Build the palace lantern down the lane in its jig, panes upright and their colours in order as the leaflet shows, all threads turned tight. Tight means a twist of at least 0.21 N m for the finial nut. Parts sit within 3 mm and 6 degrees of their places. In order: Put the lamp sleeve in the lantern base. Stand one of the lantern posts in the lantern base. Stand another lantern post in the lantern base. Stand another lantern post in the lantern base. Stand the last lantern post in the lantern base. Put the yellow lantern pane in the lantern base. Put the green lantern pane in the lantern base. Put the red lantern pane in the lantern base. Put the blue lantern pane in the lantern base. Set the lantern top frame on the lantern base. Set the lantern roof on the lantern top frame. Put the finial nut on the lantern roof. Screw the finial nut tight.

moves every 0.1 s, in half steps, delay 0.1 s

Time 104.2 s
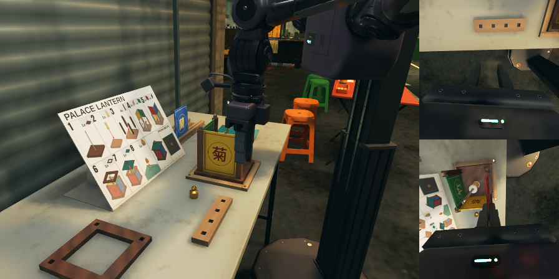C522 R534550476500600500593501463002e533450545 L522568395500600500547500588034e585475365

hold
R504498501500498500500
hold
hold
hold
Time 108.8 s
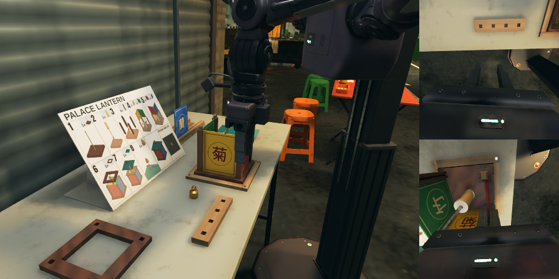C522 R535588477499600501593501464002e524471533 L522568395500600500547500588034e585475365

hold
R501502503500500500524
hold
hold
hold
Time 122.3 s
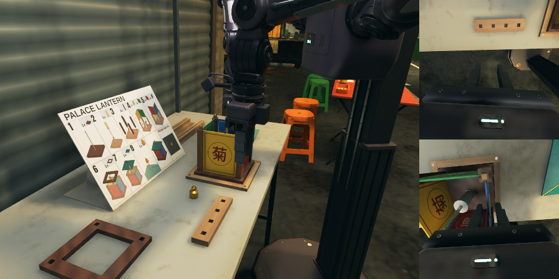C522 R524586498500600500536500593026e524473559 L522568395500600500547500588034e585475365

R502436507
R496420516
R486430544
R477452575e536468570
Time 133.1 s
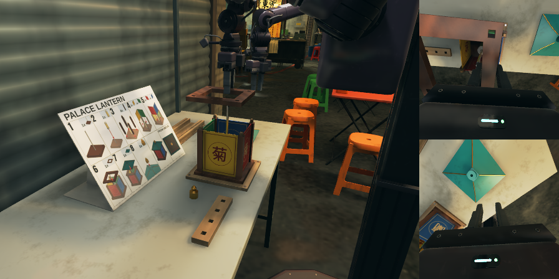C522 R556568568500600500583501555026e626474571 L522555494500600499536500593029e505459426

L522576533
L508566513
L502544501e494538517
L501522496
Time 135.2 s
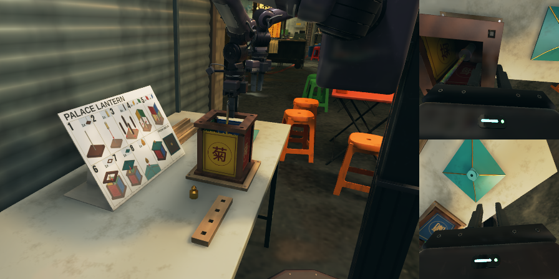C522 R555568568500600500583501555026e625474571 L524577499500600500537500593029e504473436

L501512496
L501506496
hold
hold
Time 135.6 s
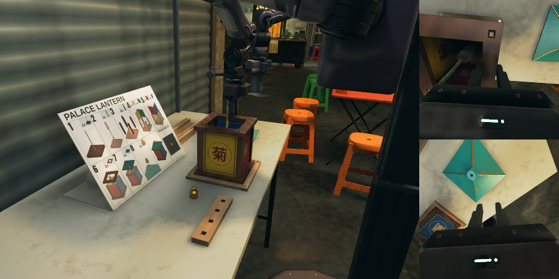C522 R555568568500600500583501555026e625474571 L524579499500600500537500593029e504474436

L501502496500500500521
hold
hold
hold
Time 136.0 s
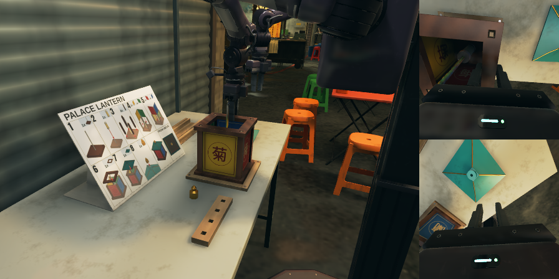C522 R555568568500600500583501555026e625474571 L524580499500600500537500593037e504475436

hold
hold
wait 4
L501498498
L503498499
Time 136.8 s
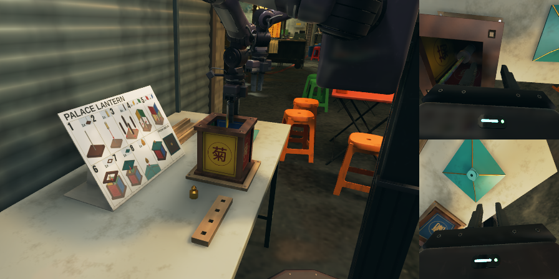C522 R555568568500600500583501555026e625474571 L524580499500600500537500593050e504475436

hold
hold
hold
R494508498500498500500 L501482498
R483524500500494500528 L499464497
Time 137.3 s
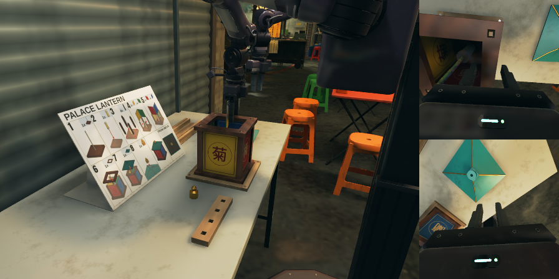C522 R555568568500600500583501555026e625474571 L525579499500600500537500593050e505474436

R469544504500488500500e454522505 L498440495
R456564505502482501500e443538505 L492424493
R447578506502478501500e423544500 L471432485
R442584507502476501500e417538494 L448452473
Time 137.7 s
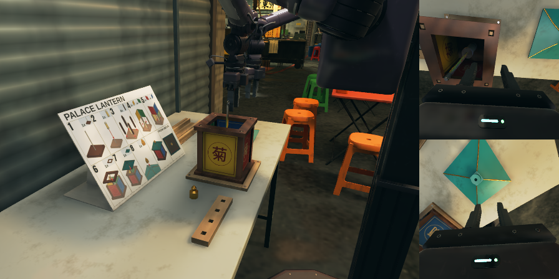C522 R547580569500600500577500564048e612481572 L523566499500600500537500593050e504466431

R447584506501480503500e425536490 L421476461
R457576506501484503500e442548490 L404494448
R476558502501490503500e465544492 L405502434
R494536500500494500500 L418508420e485502431
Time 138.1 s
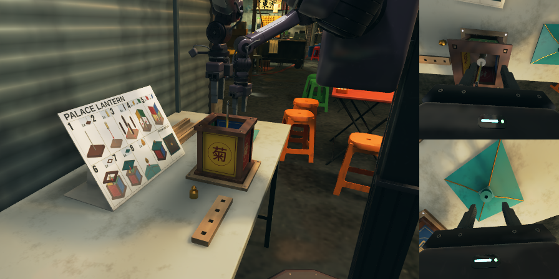C522 R536599571500600500567500574054e600490570 L504562489500600500537500593050e500464418

R501512498 L433506408e487498425
L443506399e489500417
L451510393e493504413
L458510391e499506408
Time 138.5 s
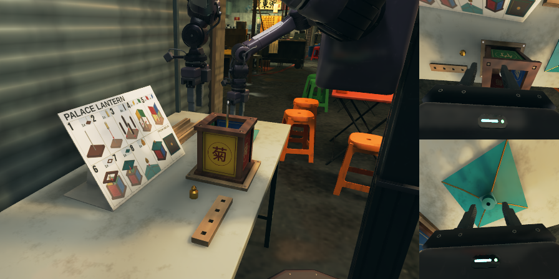C522 R536602571500600499566500575054e599491569 L489563469500600500537500593050e498463398

L464510387e501524403
L469508387e508530401
R501498498 L469508387e519522407
L470508387e526520411
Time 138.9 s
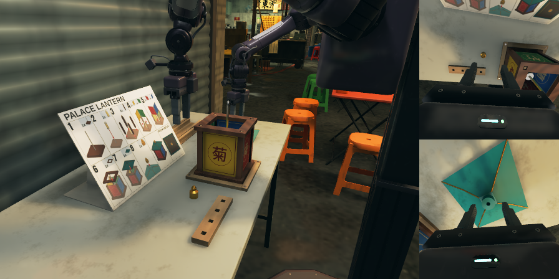C522 R536602571500600499566500575054e599491569 L481566444500600500537500593050e501468374

L475508393e528520423
L477508405e527520436
L483506430e522514457
L490502456e511518474
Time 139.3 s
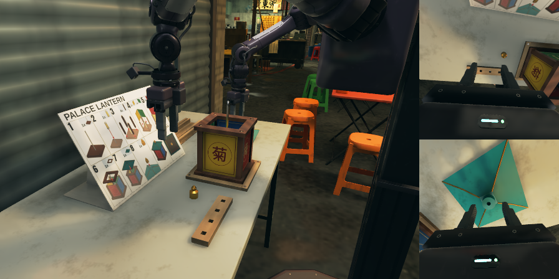C522 R536602571500600500566500575054e598491569 L476568421500600500537500593050e508473358

L496500482e502514490
Le497500503
hold
hold
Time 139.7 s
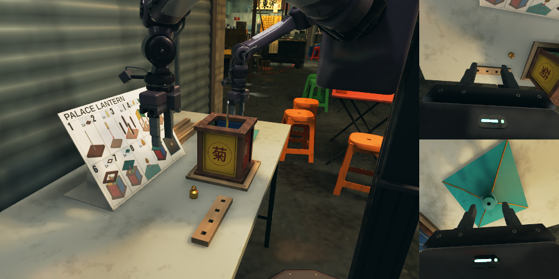C522 R536602571500600500566500575054e598491569 L474568418500600500537500593050e508474356

hold
hold
hold
R504498501 L504498501
hold
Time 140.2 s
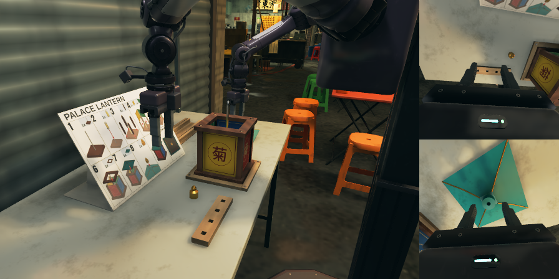C522 R536602571500600500566500575054e599491569 L474568418500600500537500593050e508474357

hold
hold
R501516496
R499532496
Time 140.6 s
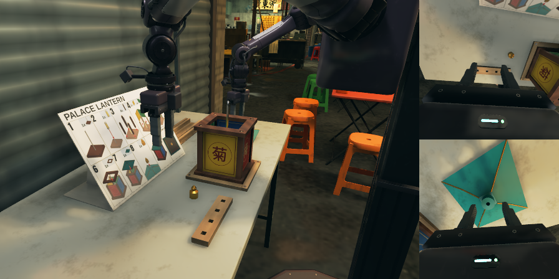C522 R536603571500600500566500575054e598492569 L475568418500600500537500593050e508474357

R501538498502500501500
R501536498
R503522499
hold
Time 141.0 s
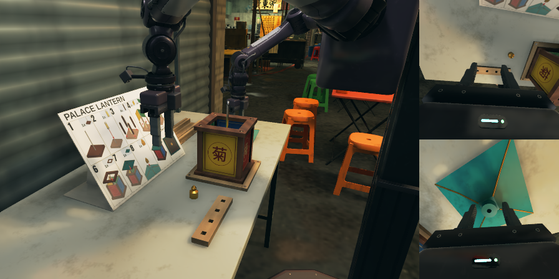C522 R536611571500600500566500575054e596496568 L474568418500600500537500593050e508474357

hold
R503498499499500502460
R501498498499500502460
R502498501500500500460
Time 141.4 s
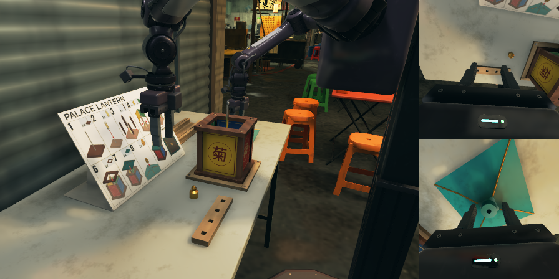C522 R536611570499600500566501575054e596496568 L475568418500600500537500593050e508474357

hold
R503500499500500500460
R501500498500500500464
hold
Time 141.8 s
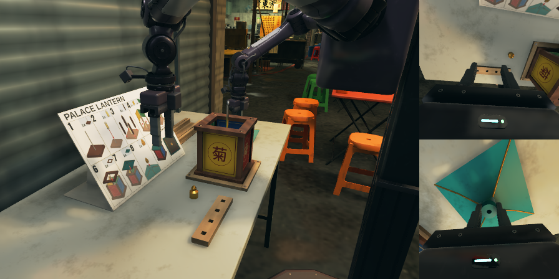C522 R536611571499600500566500575029e596496568 L475568418500600500537500593050e508474357

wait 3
R503500499
hold
hold
R503482499
R503462499
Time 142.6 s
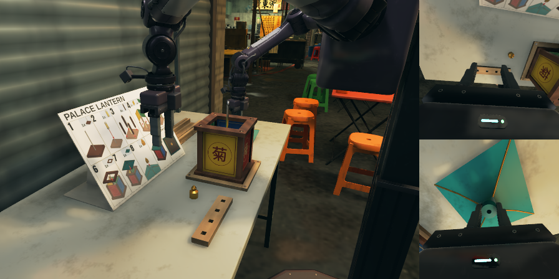C522 R536610570500600500566500575029e596495568 L474568418500600500537500593050e508474357

R501428496 L503496499
R502400490
R496388475500502500500
R494388457
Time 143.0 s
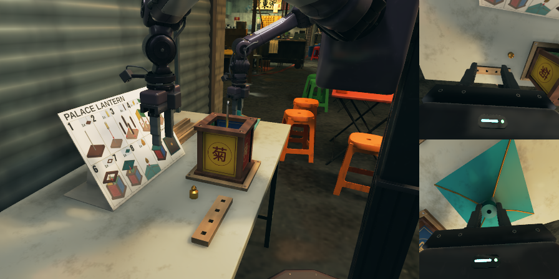C522 R535590568499600500566500575029e602486570 L475568418500600500537500593050e508474357

R488396438e498456495
R485406424e486458491
R484416414500502500500e472456484
R483424405e465452479
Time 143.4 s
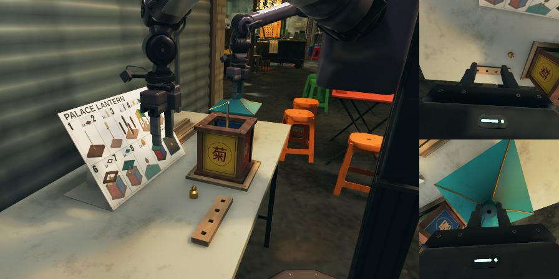C522 R532570552499600500567500574029e601477568 L474568418500600500537500593050e508474357

R483430400e456442469
R482434398e452438462
R482436398500502500500e452438455
R483434400e454444451
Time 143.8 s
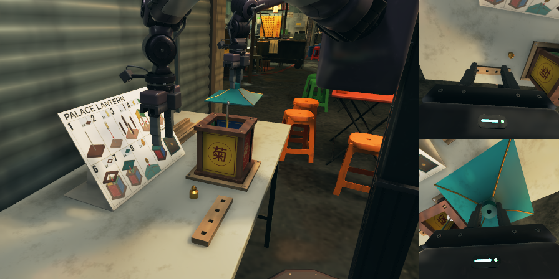C522 R528555530499600501568500574029e592463561 L474568418500600500537500593050e508474357

R483434400e456442446
R483436400e456450444
R483434400497502501500e462446435
R483438400e466450430
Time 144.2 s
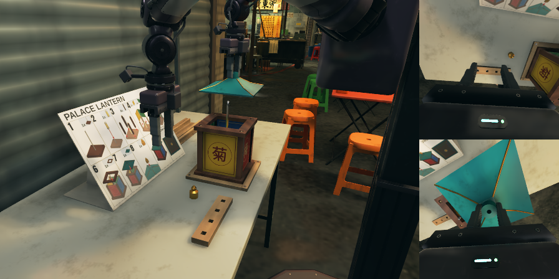C522 R523541507499600500569500573029e584451548 L474568418500600500537500593050e508474357

R483448400500502500500e461468433
R484464403e455484437
R486494421e456498450
R492522446
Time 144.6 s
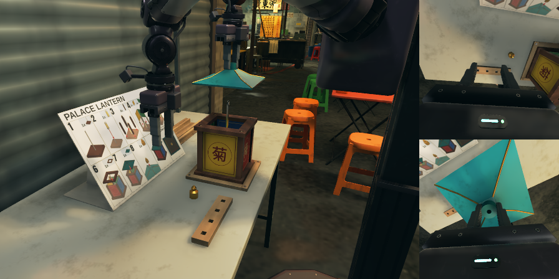C522 R519534486500600501569500572029e575446534 L474568418500600500537500593050e508474357

R497534473
R501532492
R504518499
hold
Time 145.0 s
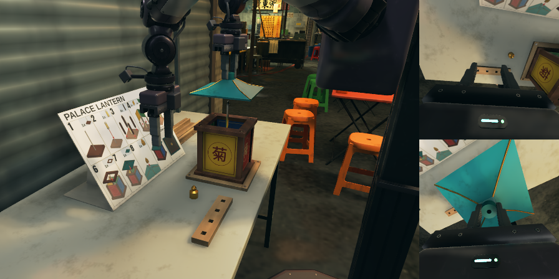C522 R518541482500600500569500572029e571449533 L474568418500600500537500593050e508474357

R504498499
hold
hold
hold
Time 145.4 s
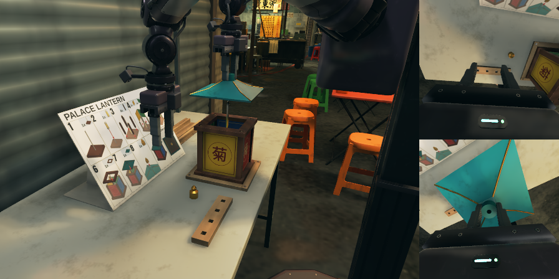C522 R518541482500600500569500572029e570449533 L474568418500600500537500593050e508474357

R502498505
hold
hold
hold
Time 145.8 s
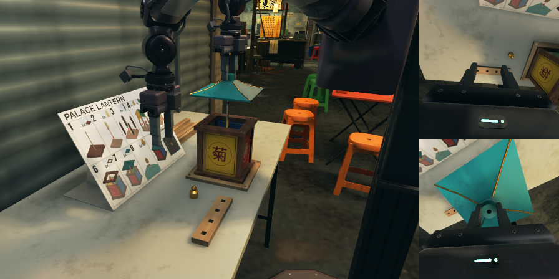C522 R518541483500600500569500572029e571449533 L474568418500600500537500593050e508474357

R504508501
R506518502
R506524502
R504524501
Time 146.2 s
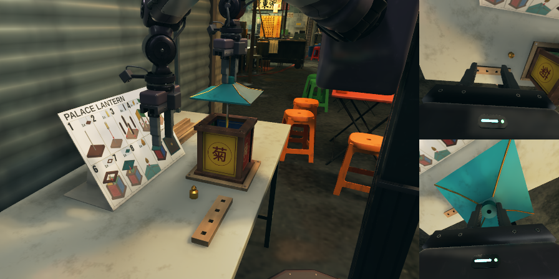C522 R518545483500600500569500572029e569451534 L474568418500600500537500593050e508474357

R504522501
R504516501
R504508499
hold
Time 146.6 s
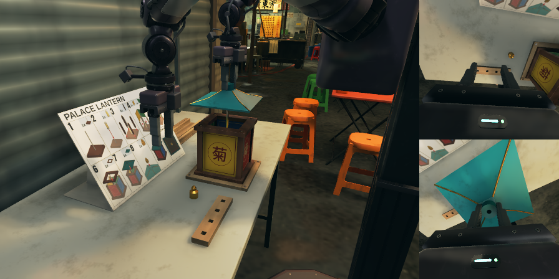C522 R518549483500600500569500572029e568453534 L474568418500600500537500593050e508474357

hold
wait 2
R504502501
R504506501
R504508501
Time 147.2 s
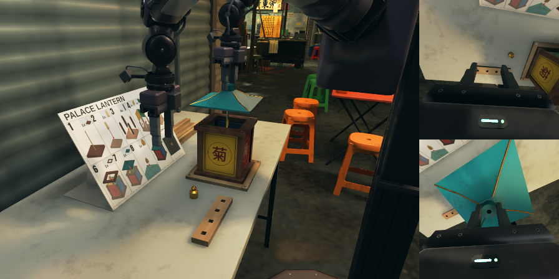C522 R518550483500600500569500572029e568454534 L474568418500600500537500593050e508474357

R504508501
hold
hold
hold
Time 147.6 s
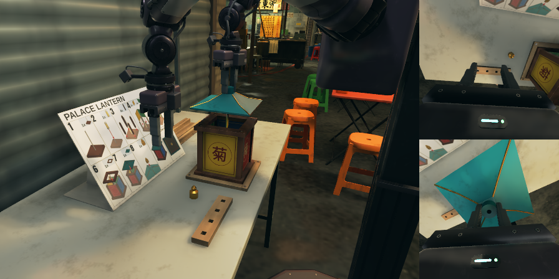C522 R518551483500600500569500572029e567455534 L474568418500600500537500593050e508474357

hold
hold
R504498499
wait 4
R503500499
R503510499
R502520501
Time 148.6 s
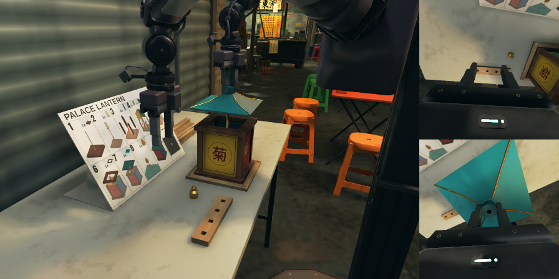C522 R518552482500600500569500572029e567455534 L474568418500600500537500593050e508474357

R502532501
R504540501500502500500
R504536501e488516493
R504526501
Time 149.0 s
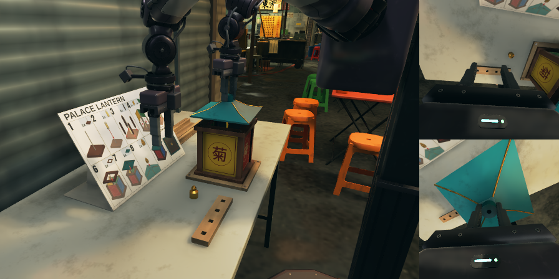C522 R518560482500600500570500572029e564459533 L474568418500600500537500593050e508474357

R504510501
R504500499
hold
hold
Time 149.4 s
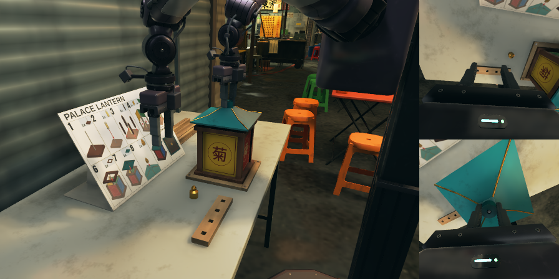C522 R518563482500600500570500572029e564460533 L474568418500600500537500593050e508474357

R502504501
R502512501
R504514501
R504512501
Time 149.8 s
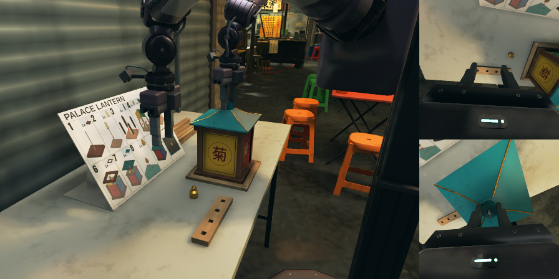C522 R518565482500600500570500572029e563462533 L474568418500600500537500593050e508474357

hold
R504502501
hold
hold
R504502501500500500523
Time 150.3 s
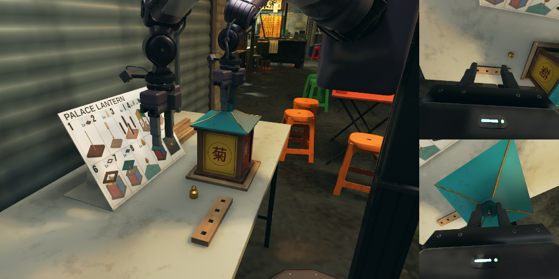C522 R518566482499600500570500572029e563462533 L474568418500600500537500593050e508474357

hold
hold
hold
hold
hold
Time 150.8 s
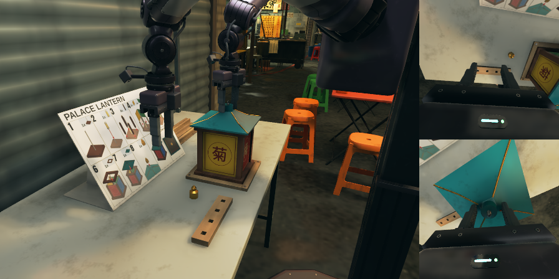C522 R518566483500600500570500572052e562462533 L474568418500600500537500593050e508474357

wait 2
R502482501 L508508507500496500500
R502462501 L514522516500494500496
R505440504 L524544528500490500500e479522522
R510426512 L534562540500486500500e471532532
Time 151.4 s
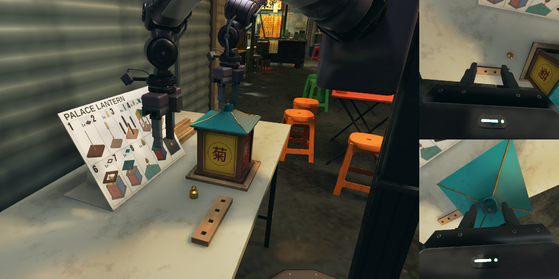C522 R518560483500600500570500572052e565458534 L476572420500600500533500594050e506477359

R521442537 L542574549499482502500e468538542
R533468563 L544582554501480503500e469548546
R544494590 L545584557502480501500e470556553
R549510605 L542584554502480501500
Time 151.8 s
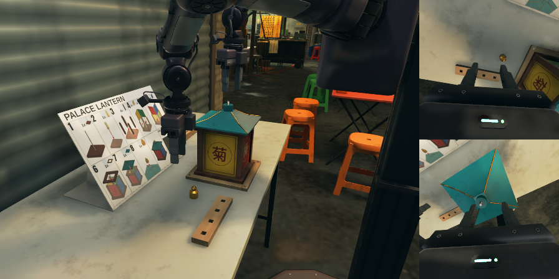C522 R523550493499600500570500572052e576453544 L485590431500600500520500598046e499487370

R552522608e568508565 L536582543502484501500
R552524608e570508559 L527576531502488501500
R553526606e572516554 L517558517500492500500
R553528606e574522548 L507536505
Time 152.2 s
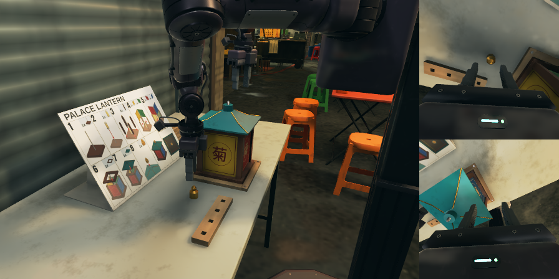C522 R534555517499600500570500572052e593456558 L492608440500600500509500600046e495495380

R551526606e576540549 L502514501
R551526606e577548545 L503502499
R552528608e574538531
R551526606e572538524
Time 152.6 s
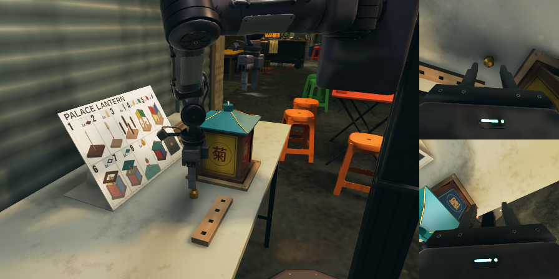C522 R545561541500600500570500572052e612465568 L492611440500600500508500600046e495496381

R547524600e567548522
R546524591e555540513
R533516567e532520505
R519508541
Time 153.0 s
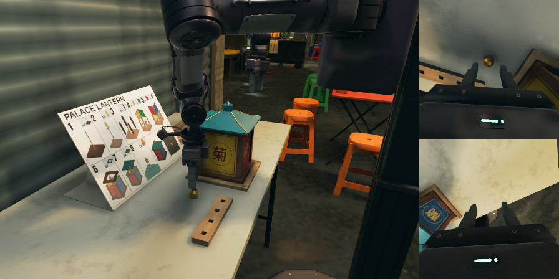C522 R555567563500600500570501572052e626473571 L492611440500600500508500600046e495496381

R508502518
R504500501
hold
R501498496500500500500
